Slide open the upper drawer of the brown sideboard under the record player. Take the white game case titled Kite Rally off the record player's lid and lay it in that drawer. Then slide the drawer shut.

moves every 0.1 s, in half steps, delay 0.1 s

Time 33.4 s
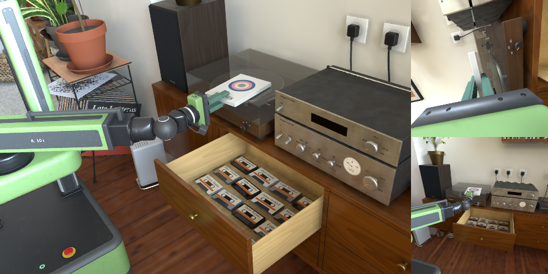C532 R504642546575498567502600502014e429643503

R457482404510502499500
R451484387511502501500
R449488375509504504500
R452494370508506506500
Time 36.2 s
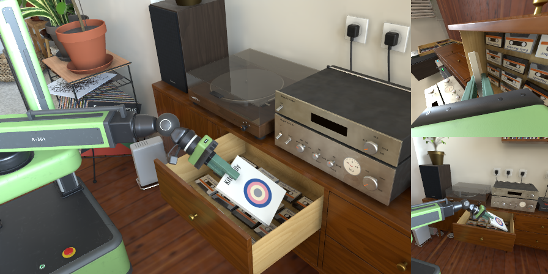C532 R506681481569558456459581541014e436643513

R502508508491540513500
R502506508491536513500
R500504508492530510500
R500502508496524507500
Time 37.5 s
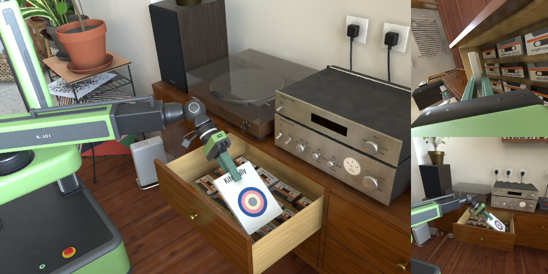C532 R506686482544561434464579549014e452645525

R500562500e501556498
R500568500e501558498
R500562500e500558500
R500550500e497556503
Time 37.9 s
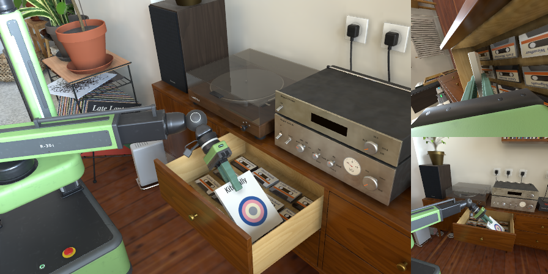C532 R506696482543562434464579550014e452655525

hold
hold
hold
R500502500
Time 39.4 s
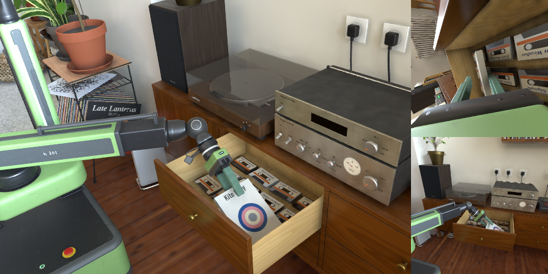C532 R506701483543562435463578550043e452660525

R477546531523498515500
R478554533528498517504
R479554530528498517500
R484550525528498517503
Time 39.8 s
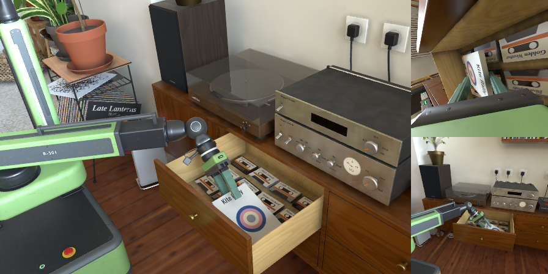C532 R502709488538574444456567559051e451660524

R487544520525498516500
R490540515525498514500
R493534512522498513500
R494528510520498511504
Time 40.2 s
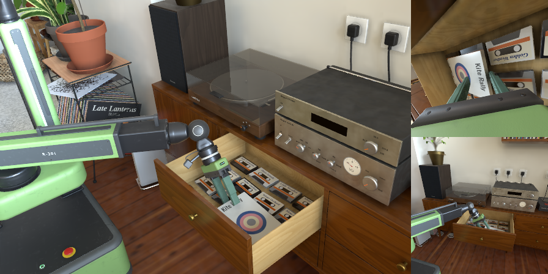C532 R500716491532584456450555567054e454660520

R492522510515498510500
R491516513510500508500
R488508516
R488504516502500501500
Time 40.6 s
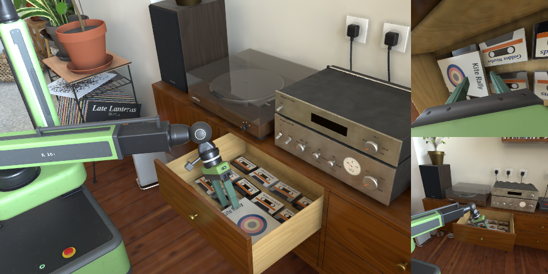C532 R499719493528588462447547571058e455660518

hold
hold
R499500502
hold
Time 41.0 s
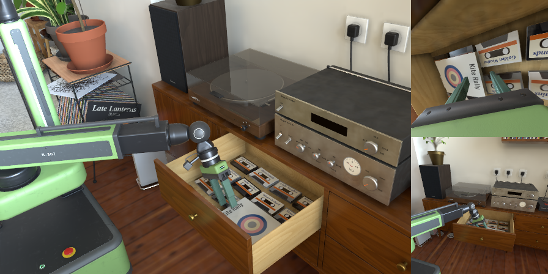C532 R498719494528588462447547571058e454660519

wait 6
R501498502
R501488502e500488500
R500470500e500470500
R500450500e499454502
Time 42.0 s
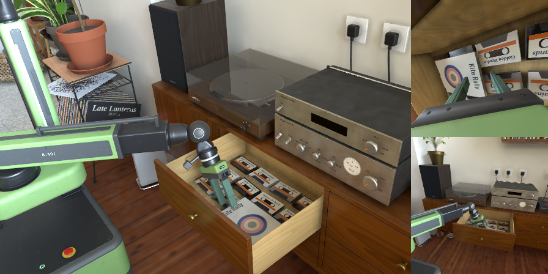C532 R498718495528588462447547571058e454658519

R500434500e495444505
R500430500e493442506
R500428500e495442505
R499432498e499442502
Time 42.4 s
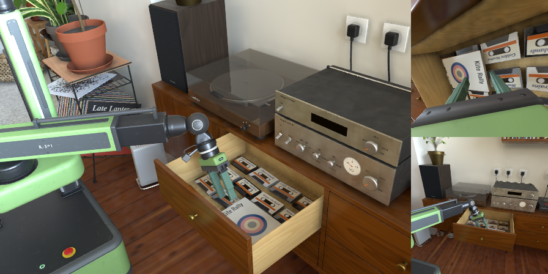C532 R498708495529588461448548570058e453648520

R500434500e498442501
R500436500e501442498
R500446500e505442495
R499462498e505458495
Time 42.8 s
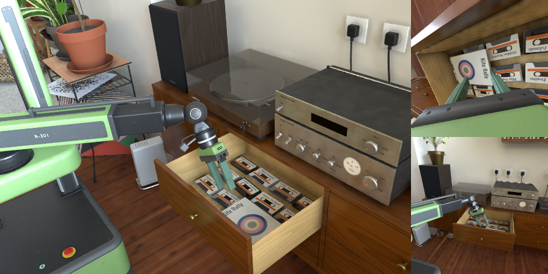C532 R498700495529587461448548570058e453641520

hold
R500494500
hold
hold
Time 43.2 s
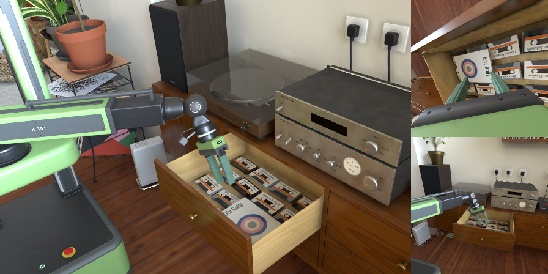C532 R498695495528588462447547571058e454636519

R496502495507498494500
R493502489513496488497
R487502483522494482500
R484498479529494476500
R481494476534492472500
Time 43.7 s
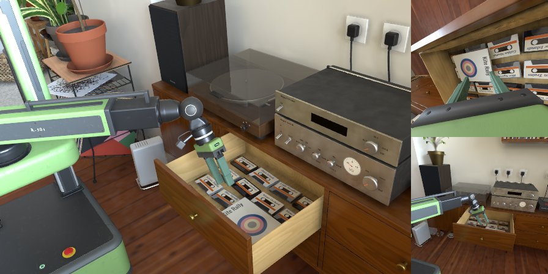C532 R496695493535589470449545573055e446636512

R478486473535492470496
R476480471537492469500
R476472471537490469500
R473466470538490471500
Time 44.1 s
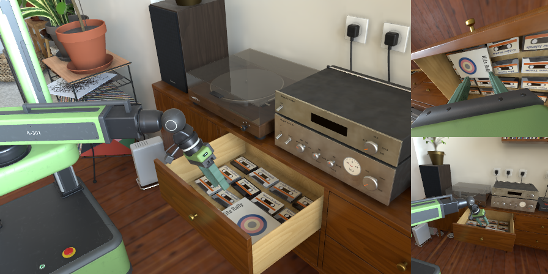C532 R493693489550586490452537580051e432636497

R471460470538490471496
R469454469540490473500
R466448468540490473500
R461442463541490474500
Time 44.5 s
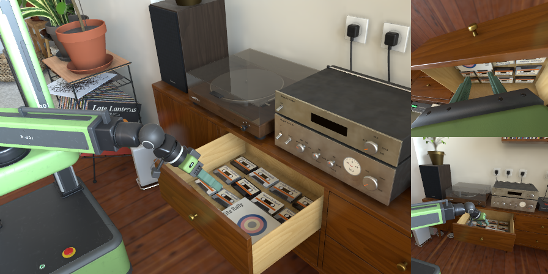C532 R488688484562578509453528583047e423636485

R451442457539490477494
R433456446536488486500
R417478438529486500500
R418514441515486517500
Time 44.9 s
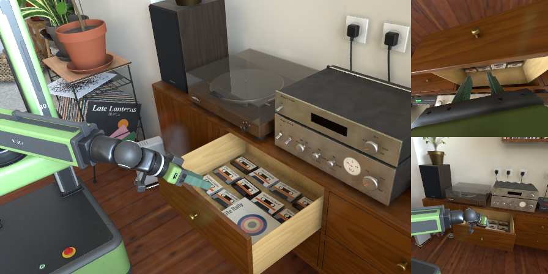C532 R479679476570564531450513585041e408636464

R428546455500488531496
R451564472490490538500
R469568486484492542500
R487560497483494538500
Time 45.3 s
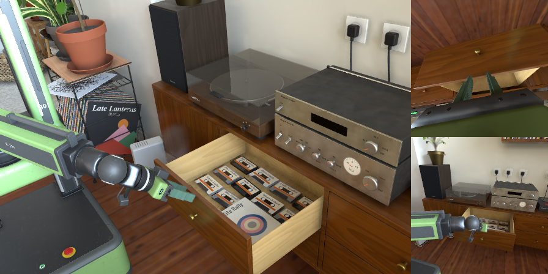C532 R468685469557574536443504582037e409636458

R499548504486496531500
R509532512489498522500
R516518514493500514500
R522510519
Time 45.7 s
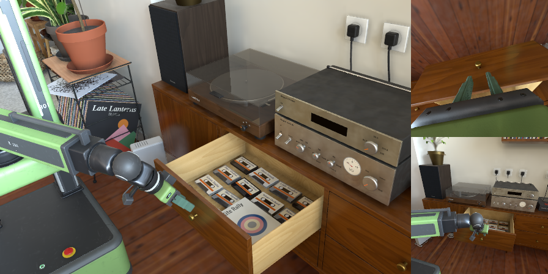C532 R468692470543584532441500580037e417636461

R529504521
R539500529
R549500536
R567500550
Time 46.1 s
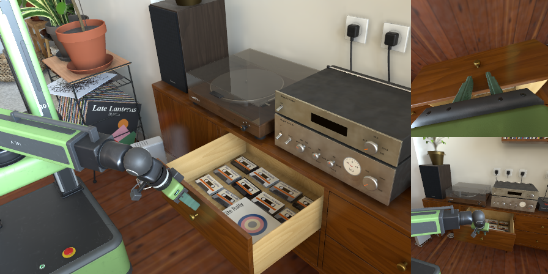C532 R472693473541586531441500581037e423636465

R583500560
R598500573
R606498579
R612498584
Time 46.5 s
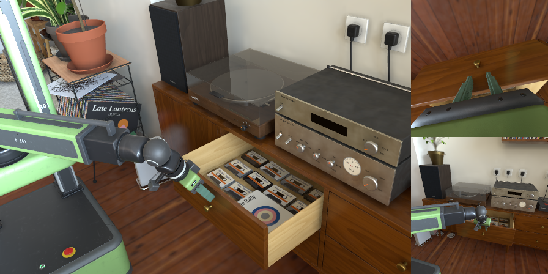C532 R486693484541586531441500580037e437636473

R612498584
R614498585
R614498583
R609498582
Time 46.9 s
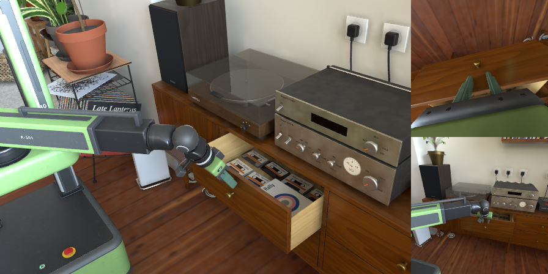C532 R505693497541586531441500580037e455636484

R604498577
R591498569
R575498556
R557498543
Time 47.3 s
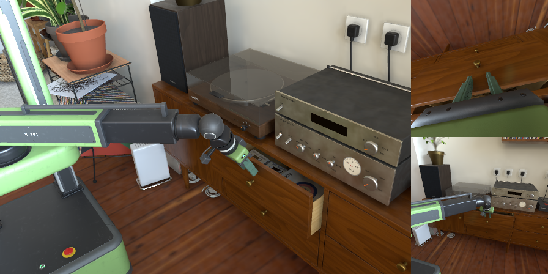C532 R522693510541586531441500580037e471636494

R541498530
R526498520
R518500512
R510500508
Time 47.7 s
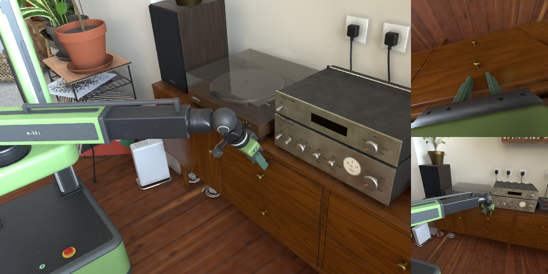C532 R528693515541586531441500580037e476636498

R508500506
R508500506
R508500506
hold
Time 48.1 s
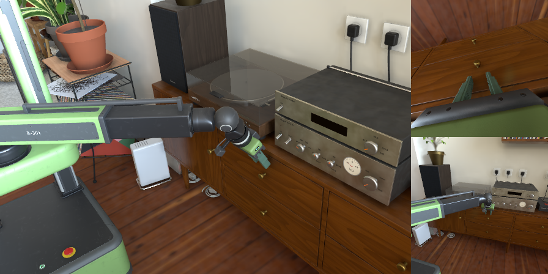C532 R530693516541586531441500580037e477636498

hold
R490500492499500498510
R471500479499500498527
R450498462
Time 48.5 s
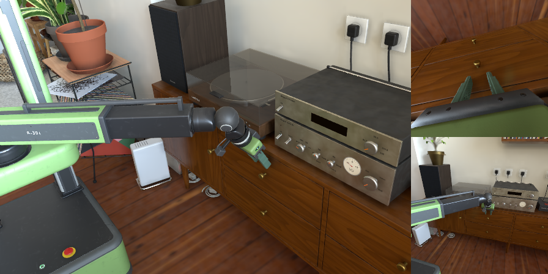C532 R528693515541586530440500580056e476636498

R435498451500500500524
R430500449
R430500449501500502512
R437500453
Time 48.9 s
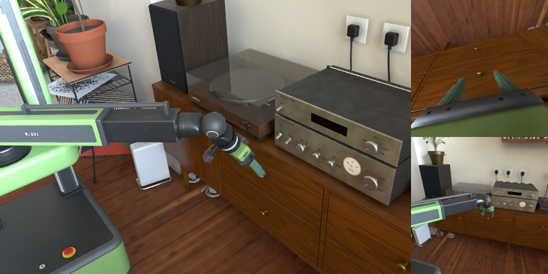C532 R517693507542586531440500580091e465636491

R448500462
R466500474
hold
hold
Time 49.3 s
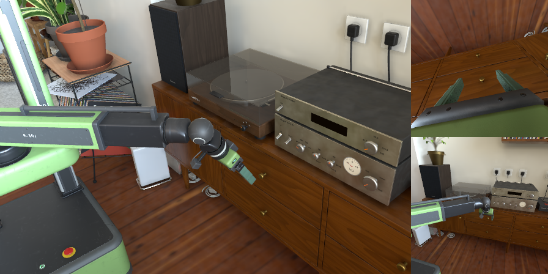C532 R511693502541586531440500580090e458636486

hold
R500500500500500500500
hold
hold
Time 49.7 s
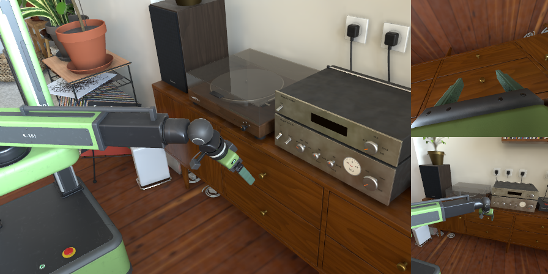C532 R510693502541586531440500580090e458636486

hold
hold
hold
hold
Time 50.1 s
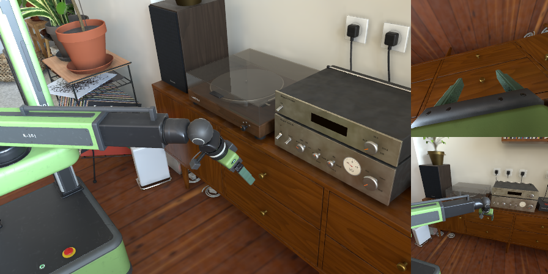C532 R510693502541586531440500580090e458636486

done
